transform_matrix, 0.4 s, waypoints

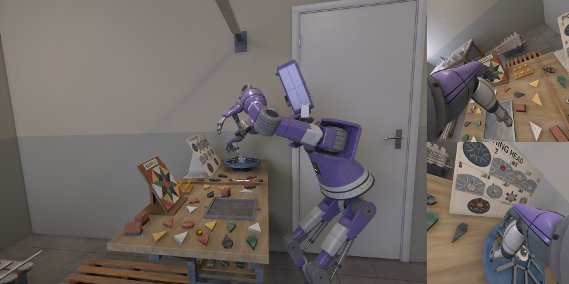R 395 -442 137, 0 1 -100, 59 -81 -1, 19, tips 16 23 107, 17 71 107, 7 43 74, -10 40 66. L 479 -80 343, 0 0 -100, -100 0 0, 96, tips 15 12 123, 21 -106 124, 4 -106 125, -13 -107 122. Base. Camera 743 1201 480, -13 -98 -15, -99 14 -5
right matrix: 0.807 0.590 -0.001 0.395 0.590 -0.807 0.006 -0.442 0.003 -0.005 -1.000 0.137; gripper: 0.019; thumb: 0.016 0.023 0.107; index: 0.017 0.071 0.107; middle: 0.007 0.043 0.074; ring: -0.010 0.040 0.066
left matrix: 0.000 -1.000 0.000 0.479 -1.000 0.000 0.000 -0.080 0.000 0.000 -1.000 0.343; gripper: 0.096; thumb: 0.015 0.012 0.123; index: 0.021 -0.106 0.124; middle: 0.004 -0.106 0.125; ring: -0.013 -0.107 0.122
base: 0.000 0.000 0.000

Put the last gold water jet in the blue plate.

right matrix: 0.807 0.590 0.000 0.395 0.590 -0.807 0.005 -0.441 0.003 -0.005 -1.000 0.137; thumb: 0.016 0.022 0.107
left matrix: 0.000 -1.000 0.000 0.479 -1.000 0.000 -0.001 -0.079 0.001 0.000 -1.000 0.343
base: 0.024 0.063 -0.001
